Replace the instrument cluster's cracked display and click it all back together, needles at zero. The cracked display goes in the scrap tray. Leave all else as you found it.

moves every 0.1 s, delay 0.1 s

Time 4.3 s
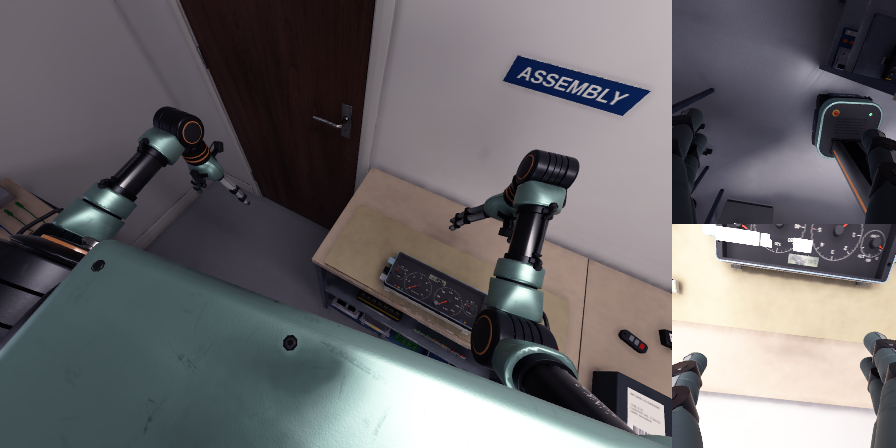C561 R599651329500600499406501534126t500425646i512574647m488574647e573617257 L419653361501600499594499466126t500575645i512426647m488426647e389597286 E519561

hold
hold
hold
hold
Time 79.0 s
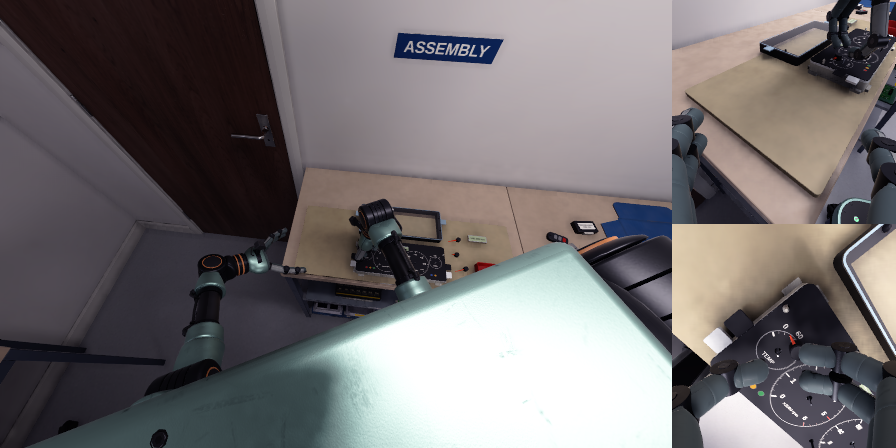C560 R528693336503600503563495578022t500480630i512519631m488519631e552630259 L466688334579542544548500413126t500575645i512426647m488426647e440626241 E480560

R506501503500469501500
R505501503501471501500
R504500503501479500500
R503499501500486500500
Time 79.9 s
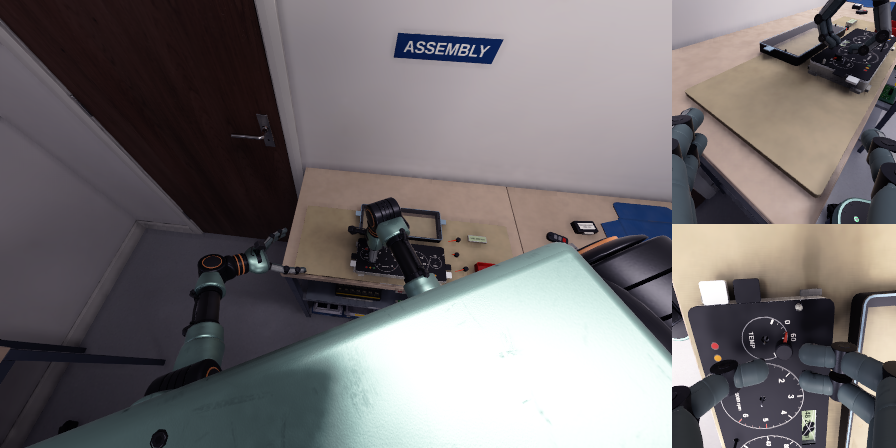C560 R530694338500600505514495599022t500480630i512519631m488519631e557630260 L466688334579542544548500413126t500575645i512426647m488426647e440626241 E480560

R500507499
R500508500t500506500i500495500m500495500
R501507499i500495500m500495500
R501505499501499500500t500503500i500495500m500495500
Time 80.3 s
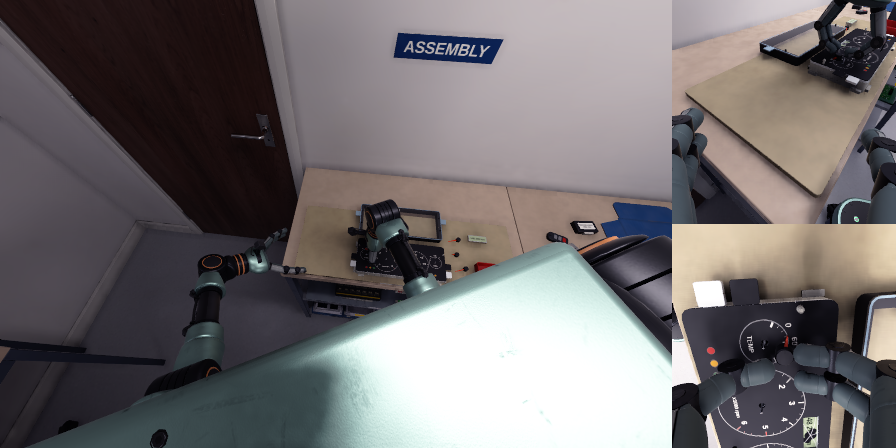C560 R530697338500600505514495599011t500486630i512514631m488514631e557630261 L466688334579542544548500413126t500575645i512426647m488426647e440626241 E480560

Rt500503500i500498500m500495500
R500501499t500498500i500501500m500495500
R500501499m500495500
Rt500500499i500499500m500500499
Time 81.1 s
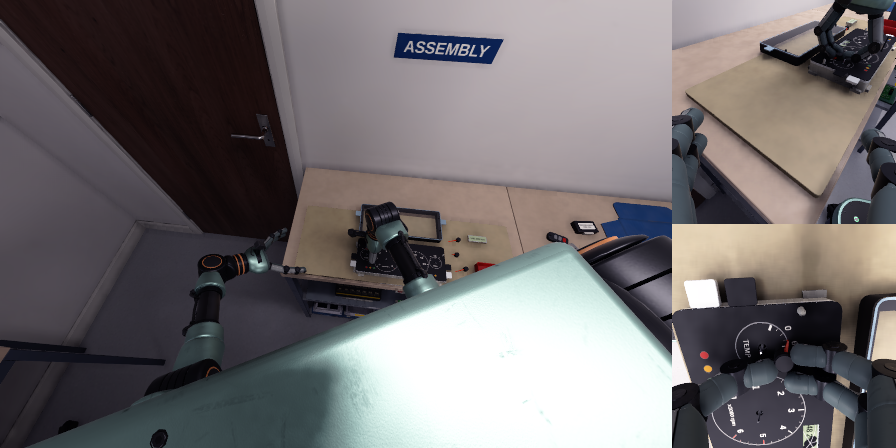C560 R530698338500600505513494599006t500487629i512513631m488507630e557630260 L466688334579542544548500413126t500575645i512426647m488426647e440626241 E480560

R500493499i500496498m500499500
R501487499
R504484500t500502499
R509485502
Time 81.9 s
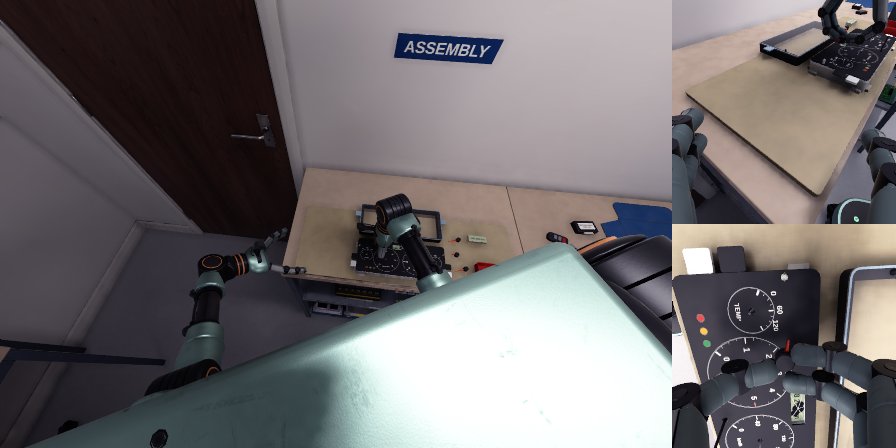C560 R541692341500600506513494599005t500487629i512513631m488506630e571628264 L466688334579542544548500413126t500575645i512426647m488426647e440626241 E480560

R557499517
R561500517
R564499519
R565498519
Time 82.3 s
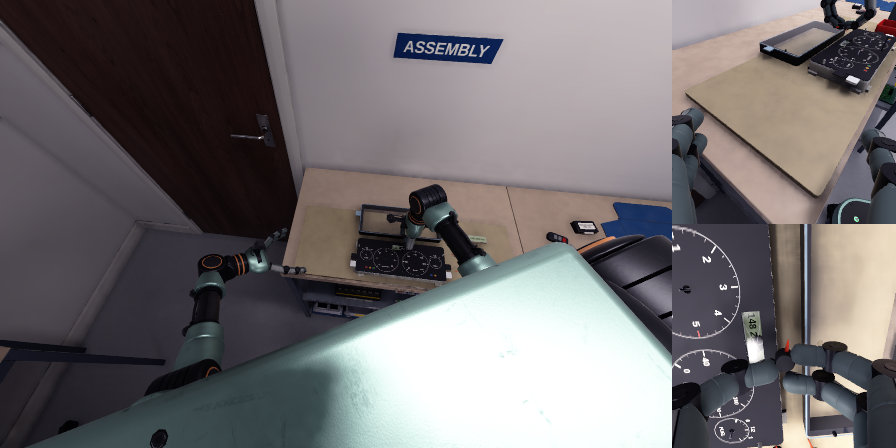C560 R566692349500600505513495599005t500487629i512513631m488506630e592619272 L466688334579542544548500413126t500575645i512426647m488426647e440626241 E480560

R564498519
R562499519
R558499517
R554500515
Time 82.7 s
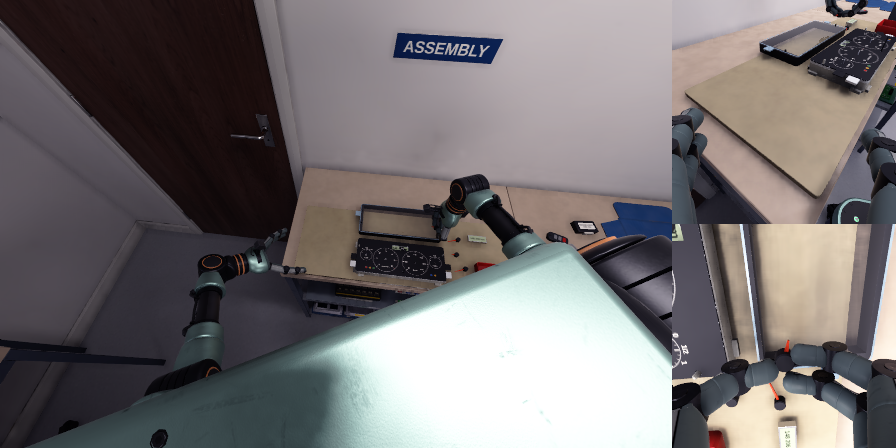C560 R591692357500600505513495599005t500487629i512513631m488506630e602611278 L465688334579542544548500413126t500575645i512426647m488426647e440626241 E480560

R545502513
R536505510500500499500
R525510506
R515513503
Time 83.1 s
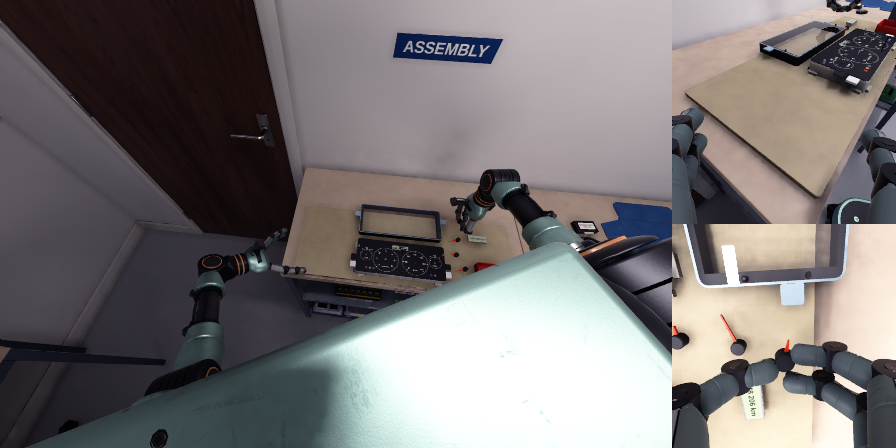C560 R613694363500600505513495599005t500487629i512513631m488506630e603606287 L465688334579542544548500413126t500575645i512426647m488426647e439626241 E480560

R505515501
R501514499
R499513499
R499512499
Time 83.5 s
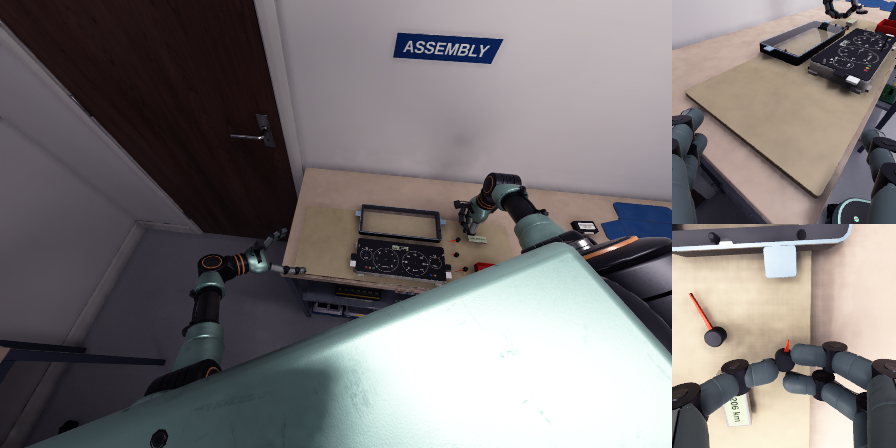C560 R616701364500600505513495599005t500487629i512513631m488506630e599608291 L465688334579542544548500413126t500575645i512426647m488426647e440626240 E480560

R499509499
R499505498
hold
hold
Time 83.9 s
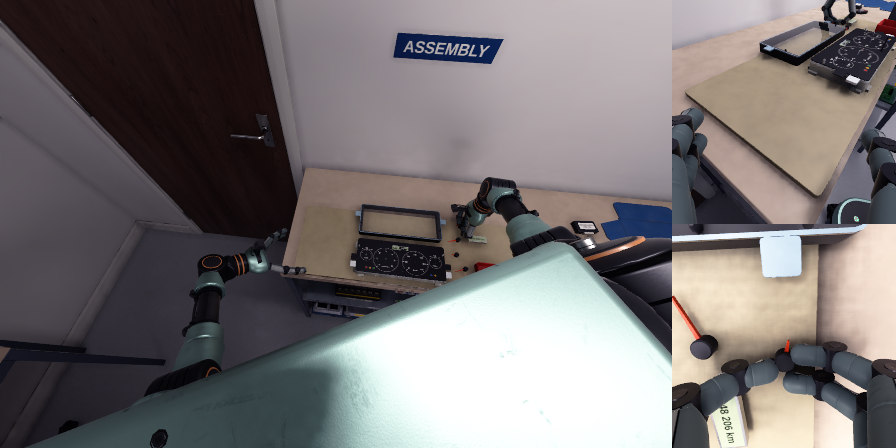C560 R615705364501600505513495599005t500487629i512513631m488506630e596608293 L465688334579542544548500413126t500575645i512426647m488426647e440626240 E480560

hold
R500499499
Rt500501500i500497498
R499499499i500499500
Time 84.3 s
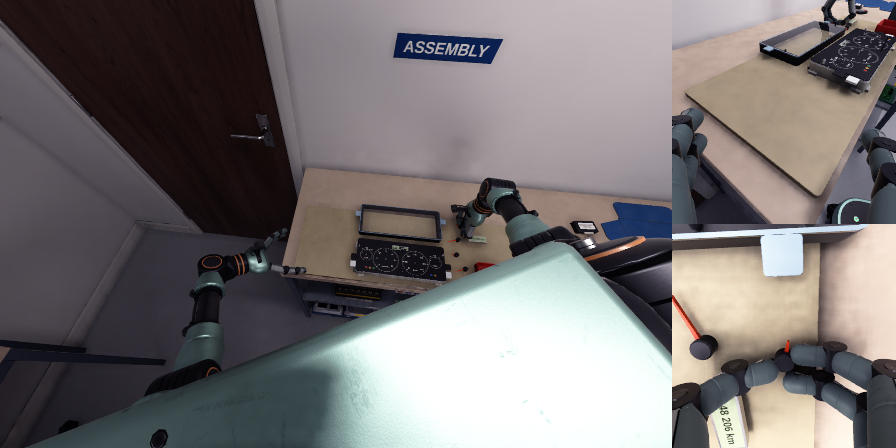C560 R616705364501600505513495599005t500487629i512513631m488506630e596608293 L465688334579542544548500413126t500575645i512426647m488426647e440626241 E480560

Rt500499500i500501500m500501500
Rt500498500i500503500m500503500
R499498498t500496500i500504500m500504500
R499495498t500495500i500505500m500505500
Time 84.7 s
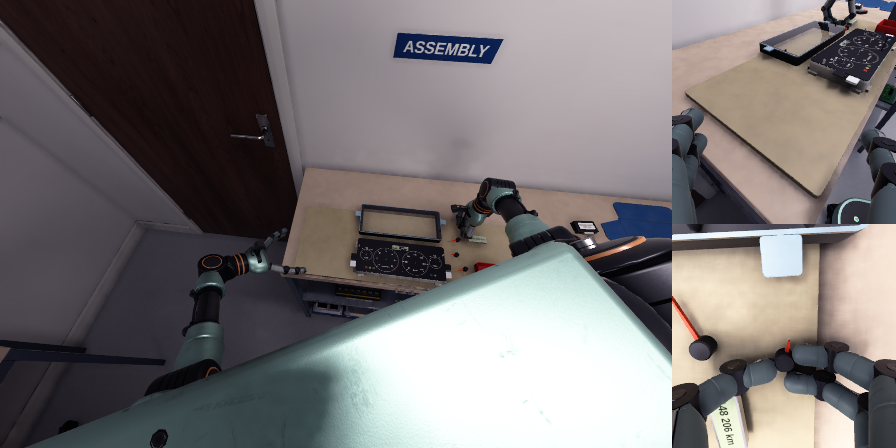C560 R615705364501600505513495599010t500485630i512515631m488508630e596608293 L465688334579542544548500413126t500575645i512426647m488426647e440626241 E480560

R500491499t500495500i500504500m500510501
R500487499
R500485499
R500486498m500503500
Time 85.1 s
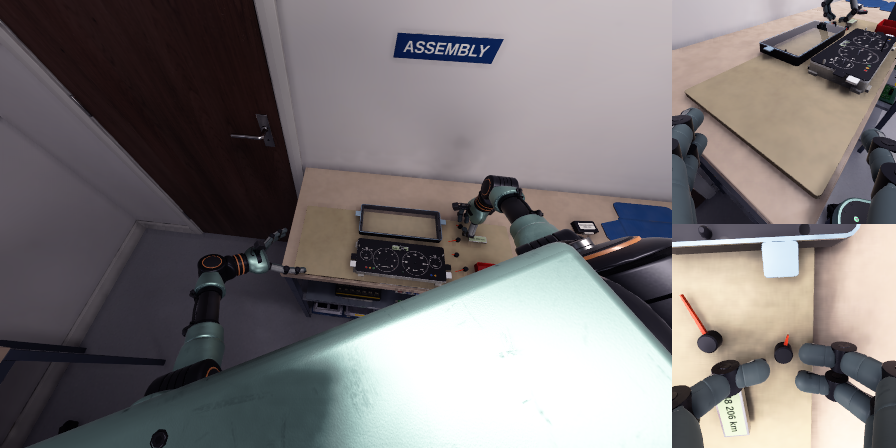C560 R616701364501600505513495599021t500480630i512519631m488517631e600607290 L465688334579542544548500413126t500575645i512426647m488426647e440626240 E480560

R499485499
R497479498
R492473496
R482471489
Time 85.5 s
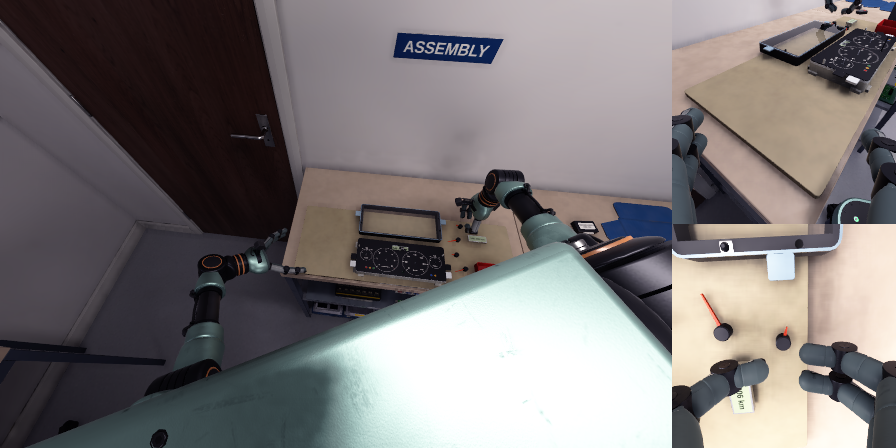C560 R614692363501600505513495599022t500480630i512519631m488519630e605605286 L465688334579542544548500413126t500575645i512426647m488426647e440626240 E480560

R470472482499500501500
R458479475
R448486471498500500500
R440493467498500500500
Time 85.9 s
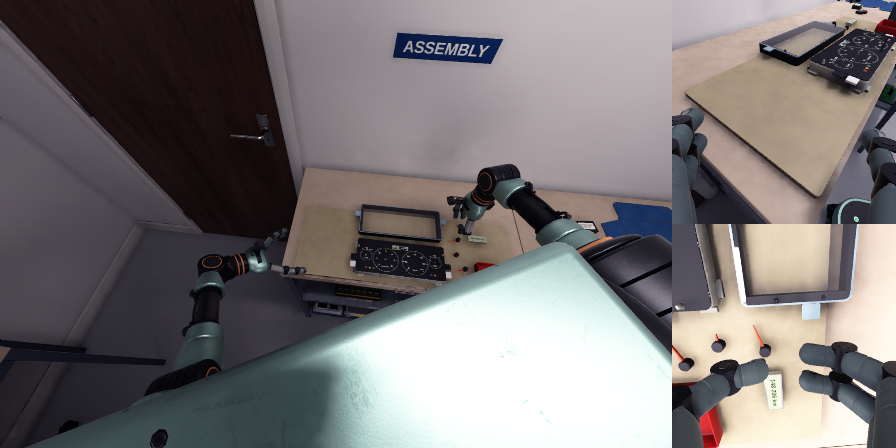C560 R597683354501600504513496599022t500480630i512519631m488519630e612602277 L465688334579542544548500413126t500575645i512426647m488426647e439626241 E480560

R437497466
R438499466498500501500
R439499466
R445499470
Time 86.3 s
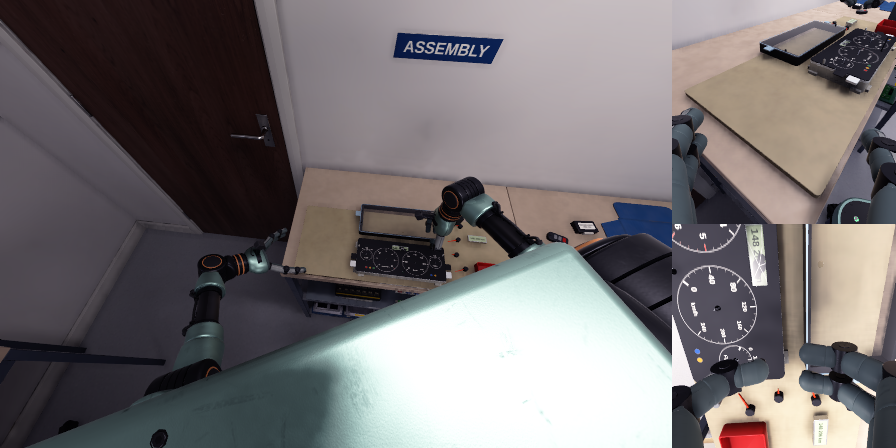C560 R570683340500600502513498599022t500480630i512519631m488519630e602613267 L465688334579542544548500413126t500575645i512426647m488426647e440626241 E480560

R454499474499500500500
R466499481498500500500
R479499488
R489500494
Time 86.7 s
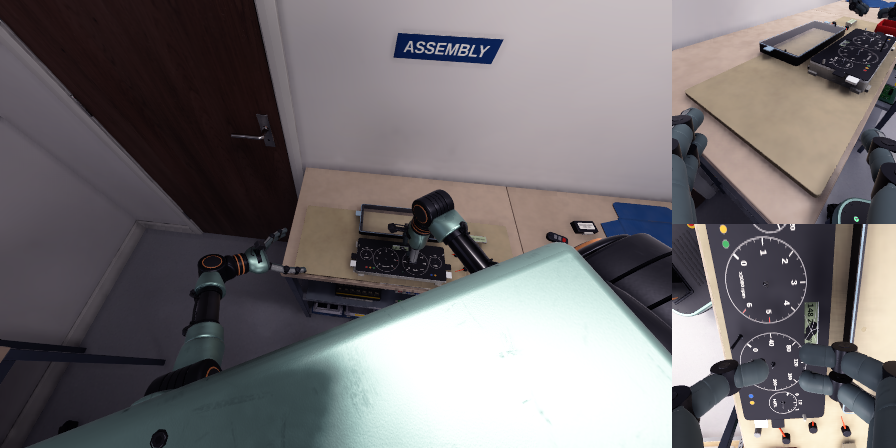C560 R555683332501600500513500599022t500480630i512519631m488519630e589622260 L466688334579542544548500413126t500575645i512426647m488426647e440626241 E480560

R497500498500500501500
hold
R501499499
hold
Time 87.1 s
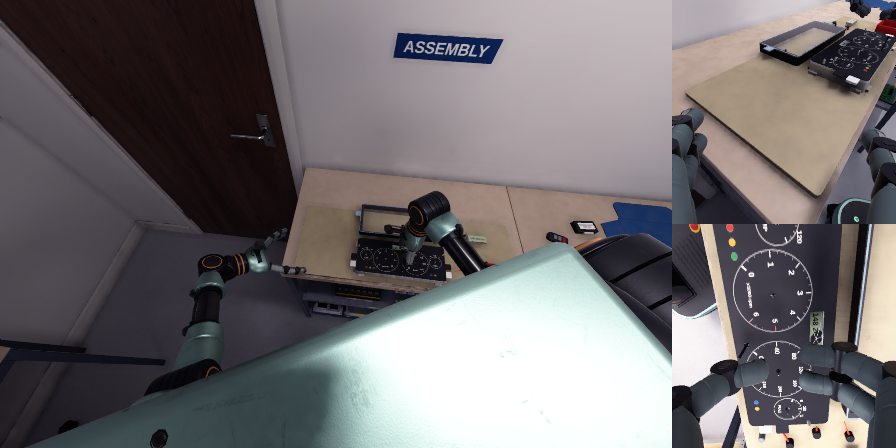C560 R554683331500600500513500599022t500480630i512519631m488519630e588623259 L466688334579542544548500413126t500575645i512426647m488426647e440626241 E480560

Rt500494506i500506506m500507506
Rt500478515i500523515m500523515
Rt500462517i500542516m500542517
Rt500455509i500546508m500546509
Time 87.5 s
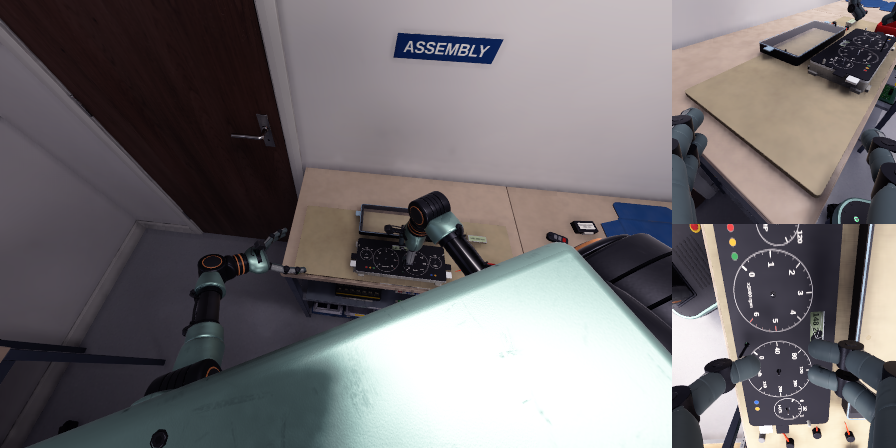C560 R554683331500600500513500599064t500460644i512541646m488541646e588623259 L466688334579542544548500413126t500575645i512426647m488426647e440626241 E480560

Rt500467502i500532501
Rt500481498i500516498m500516498
hold
hold
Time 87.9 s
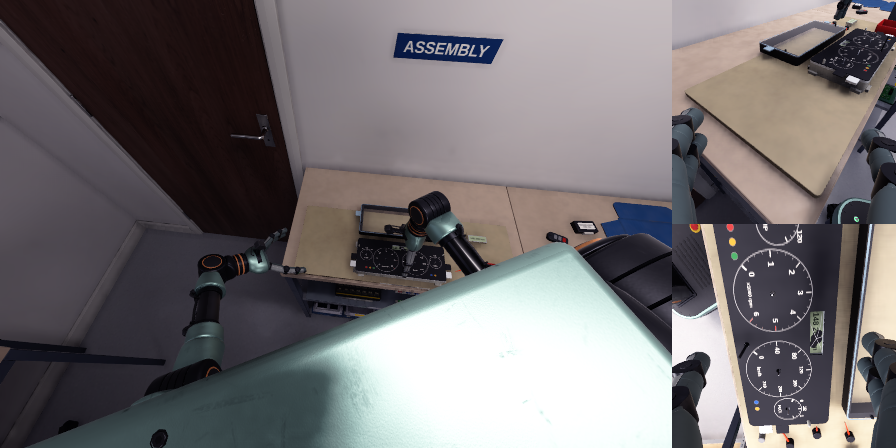C560 R554683331500600500513500599126t500426646i512573647m488573647e588623259 L466688334579542544548500413126t500575645i512426647m488426647e440626241 E480560

R500504499
R500509498
R500515498
R500519499
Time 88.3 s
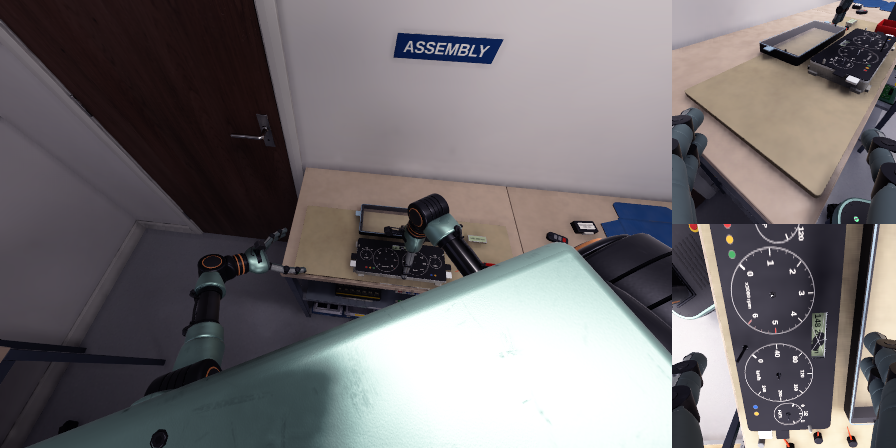C560 R554687331500600500513500599126t500425646i512574647m488574647e586623258 L466688334579542544548500413126t500575645i512426647m488426647e440626241 E480560

R499521499
R499521499
R500516499
R500511499
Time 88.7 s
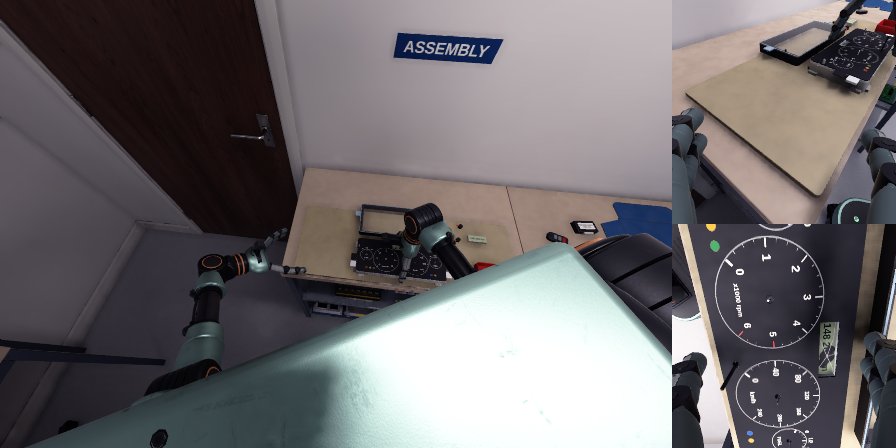C560 R554696331500600500513500599126t500425646i512574647m488574647e583625258 L466688334579542544548500413126t500575645i512426647m488426647e440626241 E480560

R500505499
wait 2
Rt500504500i500496500m500496500
Rt500512500i500488500m500488500
Ri500488500
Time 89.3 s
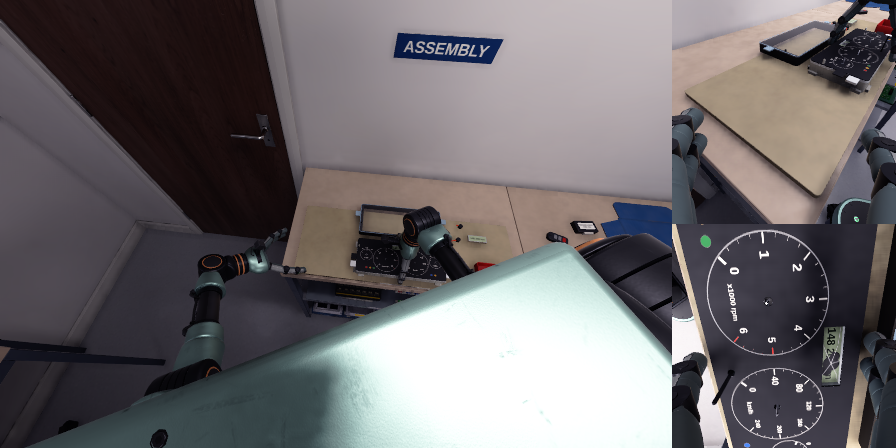C560 R554698331500600500513500599126t500428646i512571647m488571647e582625258 L466688334579542544548500413126t500575645i512426647m488426647e440626241 E480560

Rt500505500i500501500m500501500
Rt500501502i500499502m500500502
Rt500506504i500495503m500495503
Rt500508503i500492502m500492502
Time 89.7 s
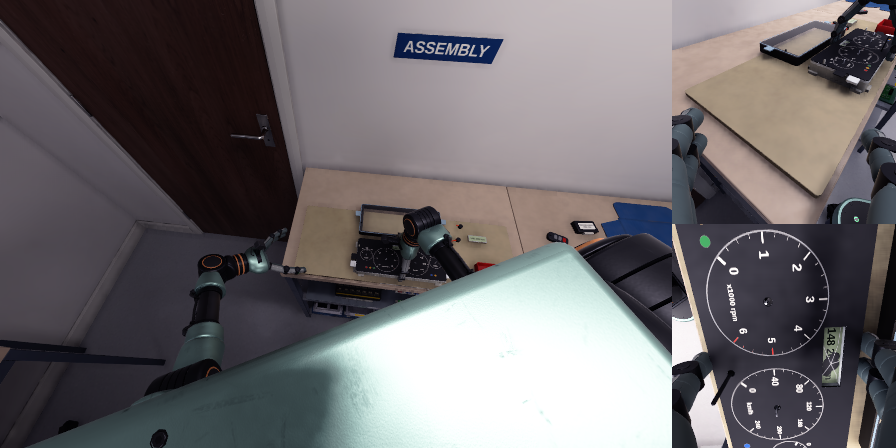C560 R554698331500600500513500599119t500432646i512568647m488568647e582625257 L466688334579542544548500413126t500575645i512426647m488426647e440626241 E480560

Rt500508502
Rt500509501i500492501m500493501
Rt500510501m500493501
Rm500493501
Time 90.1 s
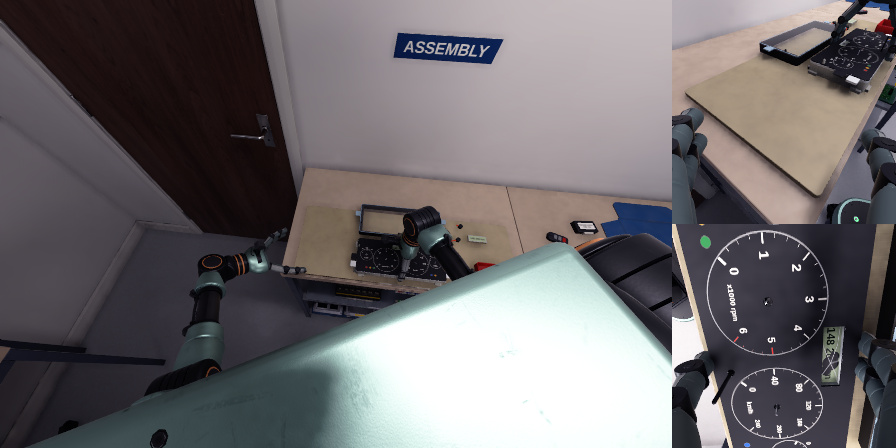C560 R554698331500600500513500599116t500433647i512566647m488566647e582625258 L466688334579542544548500413126t500575645i512426647m488426647e440626241 E480560

Rt500511502i500492502m500492502
R500496499
R500492499
R500487499
R500483499
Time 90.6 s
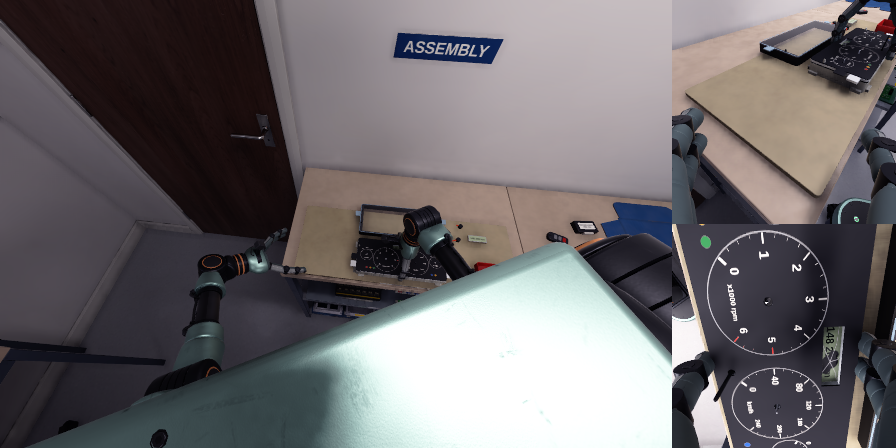C560 R554696331500600500513500599115t500434647i512566647m488566648e583625257 L466688334579542544548500413126t500575645i512426647m488426647e440626241 E480560

R500480499
R499480499
R500483501
R500486504
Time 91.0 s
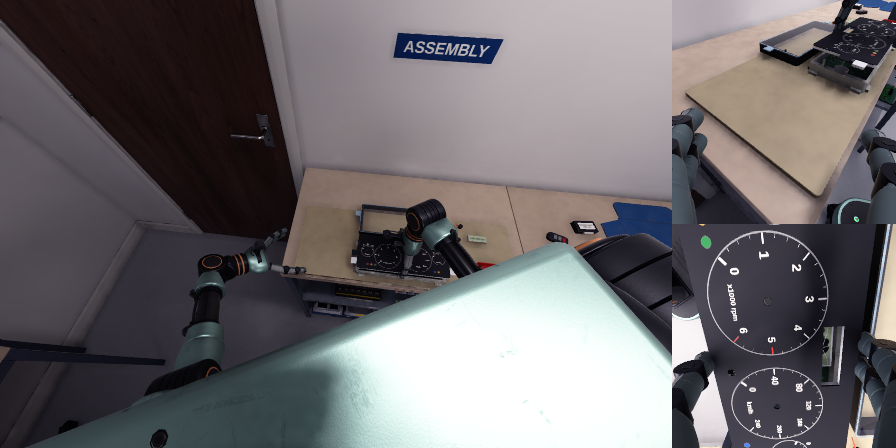C560 R554688331500600500513500599115t500434647i512566647m488566648e586623258 L466688334579542544548500413126t500575645i512426647m488426647e440626241 E480560

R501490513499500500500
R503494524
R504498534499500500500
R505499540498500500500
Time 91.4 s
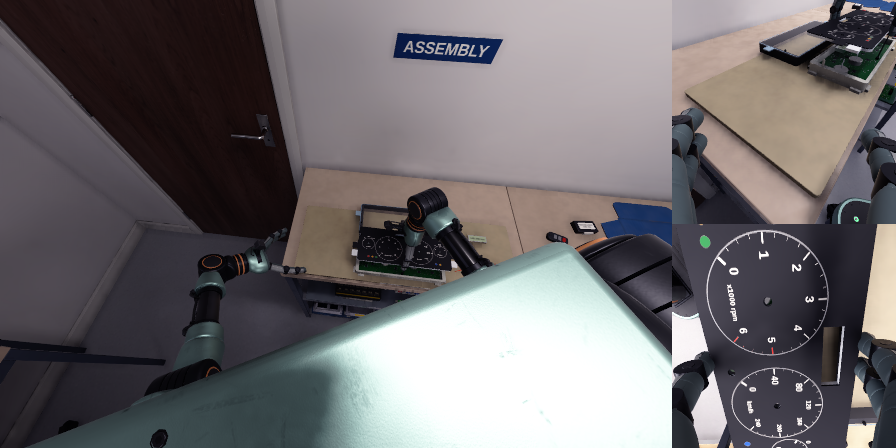C560 R555685339500600499513501599115t500434647i512566647m488566648e585623268 L466688334579542544548500413126t500575645i512426647m488426647e440626241 E480560

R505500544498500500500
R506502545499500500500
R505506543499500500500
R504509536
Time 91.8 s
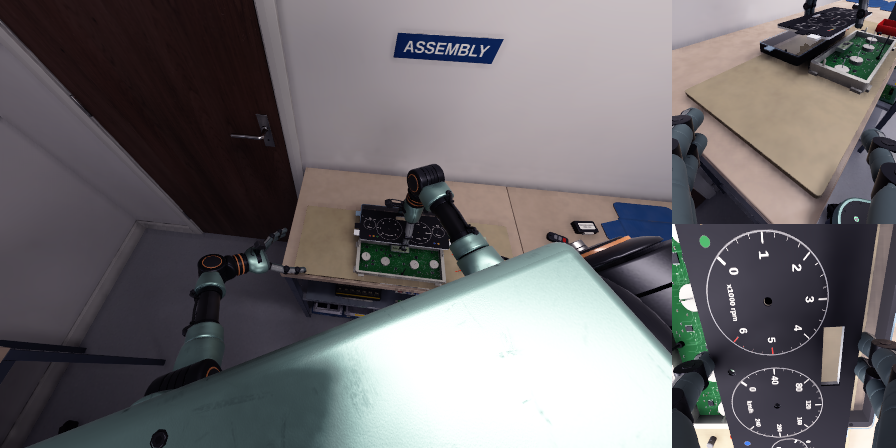C560 R558687358499600496513504599115t500434647i512566647m488566648e577621286 L466688334579542544549500413126t500575645i512426647m488426647e440626240 E480560

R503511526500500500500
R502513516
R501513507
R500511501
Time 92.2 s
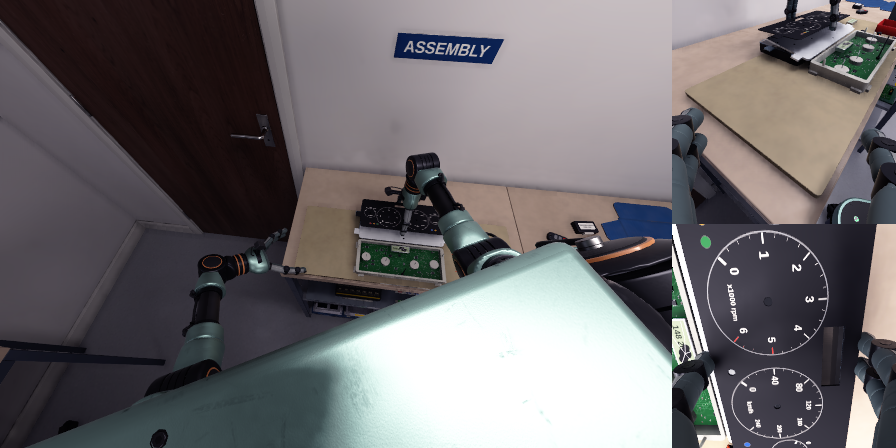C560 R559693369499600494513506599115t500434647i512566647m488566648e572618295 L466688334579542544548500413126t500575645i512426647m488426647e440626240 E480560

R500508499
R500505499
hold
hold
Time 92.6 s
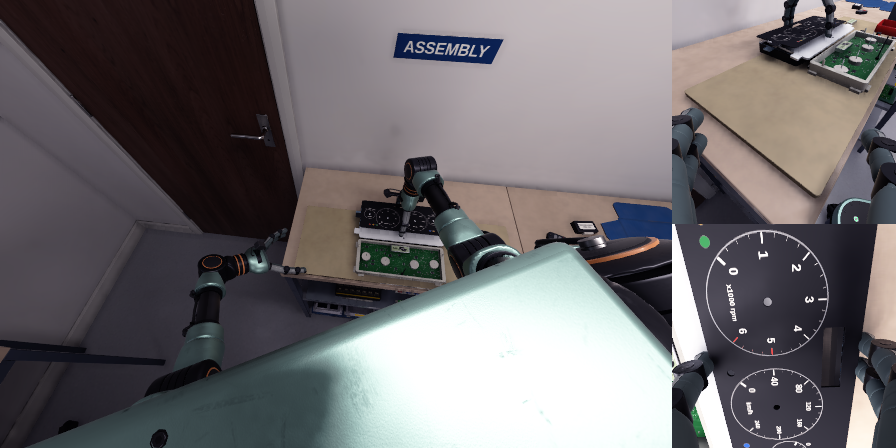C560 R560695370499600495513505599115t500433646i512566647m488566648e571618297 L466688334579542544548500413126t500575645i512426647m488426647e440627241 E480560

hold
hold
R500501498t500507502i500495501m500495501
Rt500503500i500498500m500498500
Rt500499500i500501500m500501500
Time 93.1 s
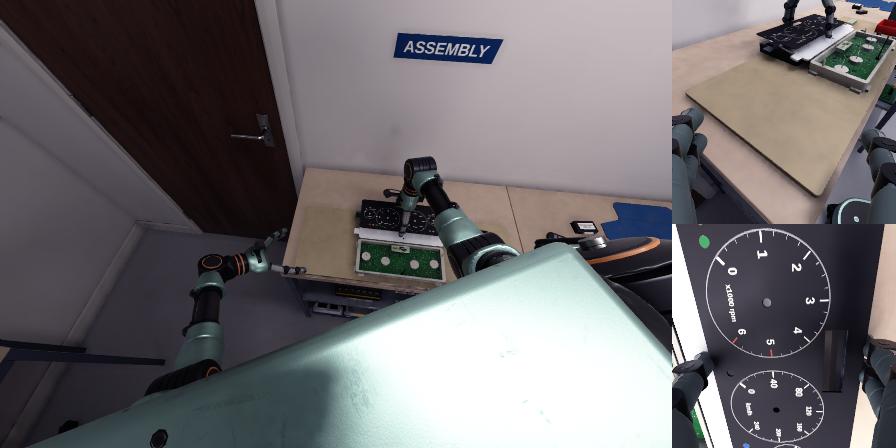C560 R559696370499600495513505599116t500432646i512565647m488565648e571618296 L466688334579542544548500413126t500575645i512426647m488426647e440626241 E480560

R500500498t500498500i500503500m500503500
R500496498t500497501i500504501m500504501
R500491498t500496501i500504501m500504501
R501486498t500495500i500504500m500504500
R500484498500500500500t500496499i500503499m500503499
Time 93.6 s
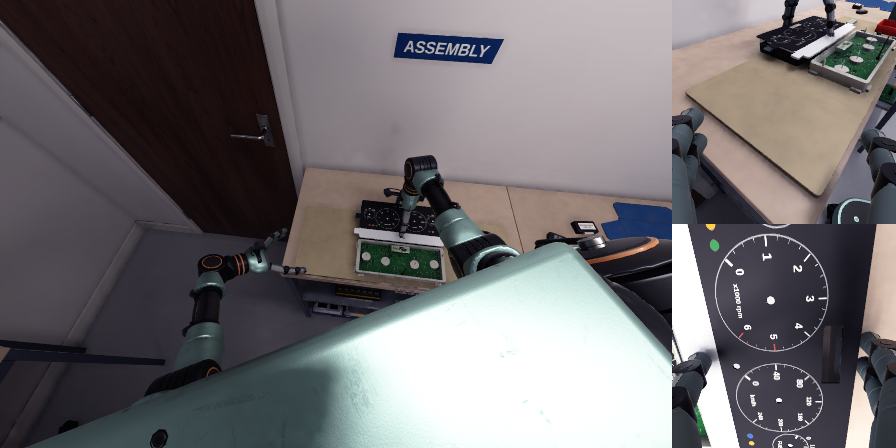C560 R560693369499600495513505599126t500427647i512571648m488571648e572618295 L466688334579542544548500413126t500575645i512426647m488426647e440626240 E480560

R499489498t500498499i500503499
Rm500502499
hold
hold
R500497497500496500500t500508500i500492500m500493500
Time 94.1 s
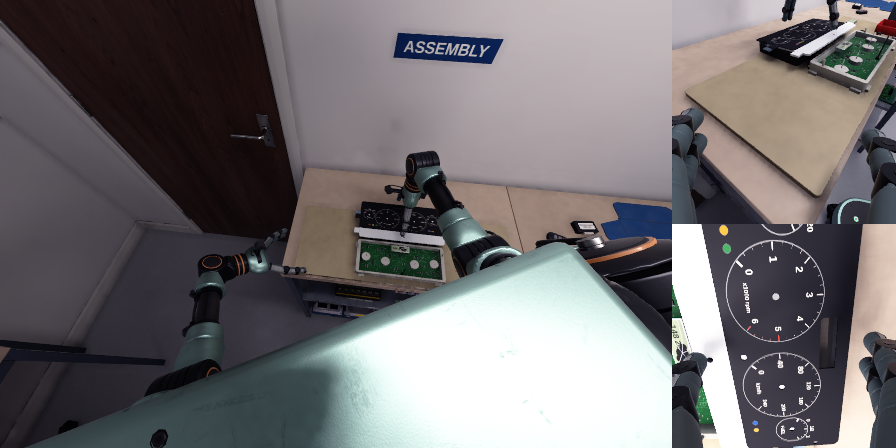C560 R559690369499600495513505599126t500425646i512574647m488573647e573618295 L466688334579542544548500413126t500575645i512426647m488426647e440626240 E480560

R499495493500491500500t500512500i500488500m500489500
R499496488501483501500t500511499i500489499m500489499
R499498484501477501500t500509499i500490499m500490499
R499498480501471501500t500507500i500489500m500490500
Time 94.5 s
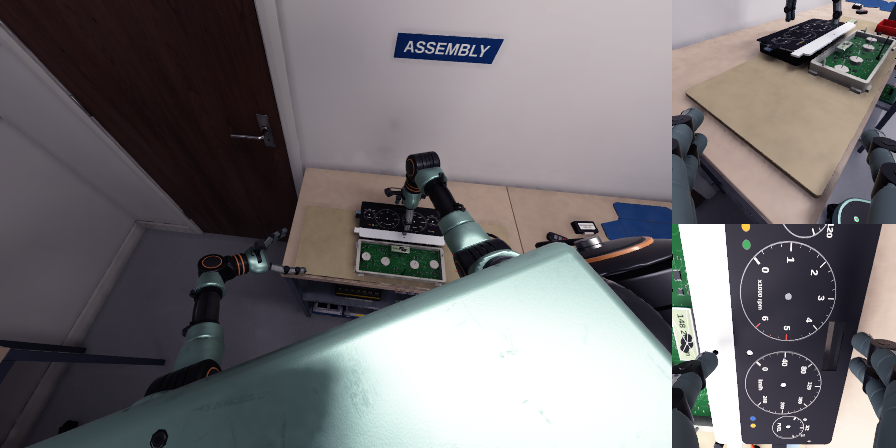C560 R559689366499600495495505600107t500437646i512561647m488561647e575620290 L466688334579542544548500413126t500575645i512426647m488426647e440626240 E480560

R498498478501465501500t500506500i500488500m500488500
R497499476502462501500t500506500i500488500m500488500
R497500474501460501500t500506500i500495500m500496500
R497499473501459501500t500507500i500495500m500495500
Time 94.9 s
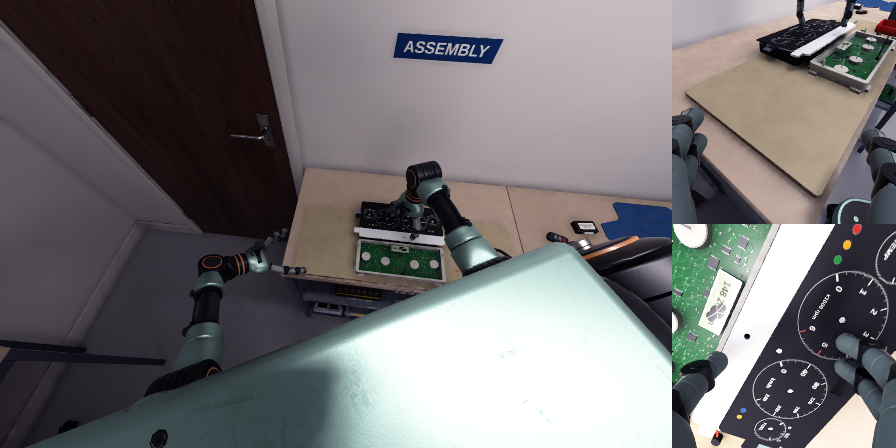C560 R558689357500600497444502583086t500445646i512548647m488548647e579623280 L466688334579542544548500413126t500575645i512426647m488426647e440626240 E480560

R497499474501459501500t500508500
R497499474501459501500t500499500i500497500
R497499476501463501500t500499500i500499500
R498500479501468500500t500503500
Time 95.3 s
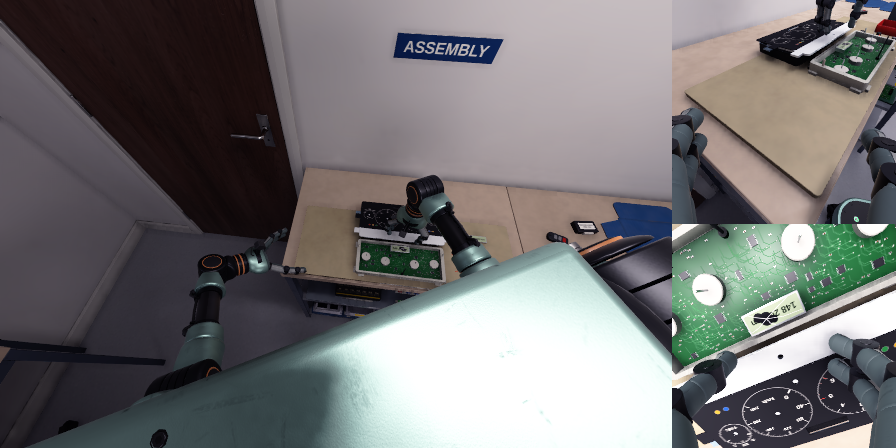C560 R557689346500600499407500536078t500450646i512545647m488545647e583624270 L466688334579542544548500413126t500575645i512426647m488426647e440626241 E480560

R498501483501473500500i500497500m500497500
R498504488500480500500i500500499m500499500
R499507492500488500500t500503500i500498500m500497500
R500505495500495500500t500501500i500501500m500501500
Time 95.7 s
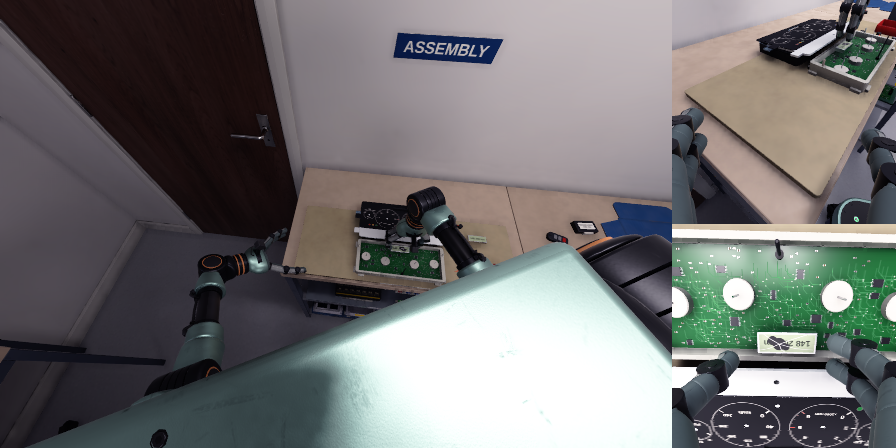C560 R556691340500600500400500501073t500454646i512543646m488544647e584624265 L466688334579542544548500413126t500575645i512426647m488426647e440626241 E480560

hold
hold
Ri500501500
hold
R500503499
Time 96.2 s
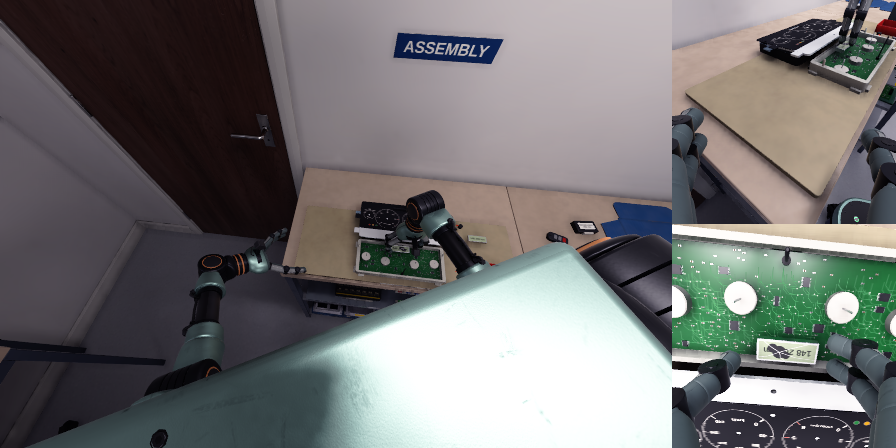C560 R556692339500600500400500499072t500455646i512544646m488544647e584624265 L466688334579542544548500413126t500575645i512426647m488426647e440626241 E480560

R500507499
R499511499
R499513499
R500511499
